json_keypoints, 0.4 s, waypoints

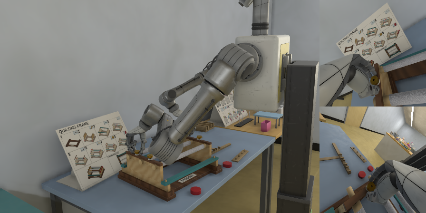R 514 -297 182, -1 0 -100, -97 -22 1, 30, tips 15 27 134, 25 74 135, 7 74 135, -11 44 71. L 616 67 183, 0 0 -100, -100 -2 0, 31, tips 15 -27 135, 26 -74 135, 7 -74 135, -11 -43 71. Base. Camera -211 1291 739, 48 -85 -22, -87 -49 -3
{"right": {"points": [515.2, -296.9, 302.2, 539.0, -291.7, 182.0, 489.8, -302.9, 182.4], "thumb": [14.8, 27.4, 134.2], "index": [25.3, 74.1, 135.3], "middle": [6.5, 74.1, 135.4], "ring": [-10.8, 43.6, 70.8]}, "left": {"points": [616.7, 67.7, 302.6, 591.0, 66.8, 182.7, 642.0, 68.1, 182.6], "thumb": [14.6, -26.8, 134.5], "index": [26.0, -73.7, 135.2], "middle": [6.8, -74.4, 135.4], "ring": [-10.6, -43.4, 71.0]}, "base": [0.0, 0.0, 0.000]}

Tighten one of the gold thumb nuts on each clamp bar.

{"right": {"points": [514.4, -297.8, 302.1, 538.3, -292.6, 181.9, 488.9, -303.8, 182.3], "thumb": [14.5, 27.6, 134.1], "middle": [6.5, 73.4, 135.4], "ring": [-10.8, 43.1, 70.2]}, "left": {"points": [617.7, 66.8, 301.8, 592.2, 66.1, 181.8, 642.9, 67.2, 181.8], "thumb": [14.9, -26.8, 134.6], "index": [26.0, -73.9, 135.1], "ring": [-10.6, -43.4, 71.1]}, "base": [0.0, 0.0, -0.001]}
